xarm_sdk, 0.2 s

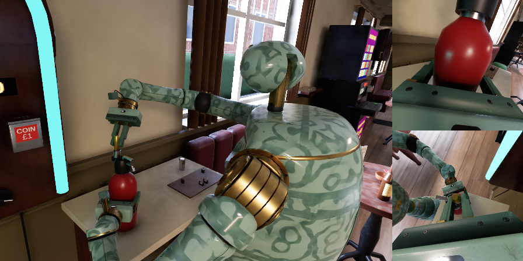R 537 4 317, -15 63 -76, 98 22 -1, 17. L 515 7 123, 37 -93 0, -93 -37 0, 93. Base. Camera 3 649 647, 35 -88 -32, -92 -38 6
right.set_servo_cartesian([536.7, 4.1, 316.6, -179.2, -40.6, 101.9])
right.set_gripper_position(129)
left.set_servo_cartesian([514.5, 7.2, 123.5, -37.5, -89.7, 149.0])
left.set_gripper_position(716)
base.move(0.0, 0.0, 0.0)

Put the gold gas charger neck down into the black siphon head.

right.set_servo_cartesian([536.4, 4.4, 309.0, -179.3, -40.6, 102.0])
right.set_gripper_position(74)
left.set_servo_cartesian([513.7, 7.1, 121.8, -47.2, -89.6, 158.7])
left.set_gripper_position(639)
base.move(-0.1, -0.1, 0.0)
